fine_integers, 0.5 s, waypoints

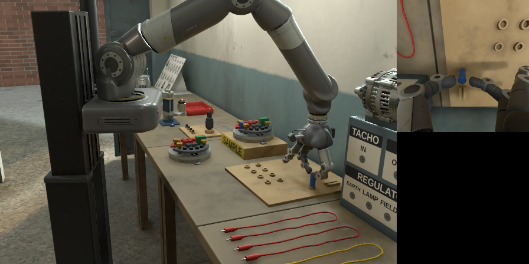R 653 19 860, 0 0 -100, -28 96 0, 26, tips 0 -26 158, 30 122 160, 0 23 160, -30 125 157. Base. Camera 256 -1108 1353, 2 96 -29, 100 -3 -1
65339,1913,86045,4381,-31087,14,2562,0,-2585,15767,3034,12167,15972,0,2307,16040,-3034,12451,15668,0,0,0

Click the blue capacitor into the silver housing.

65342,1919,85798,4378,-31101,17,0,0,-2214,15776,3034,12475,15664,0,1320,16029,-3034,12459,15659,-1,0,6
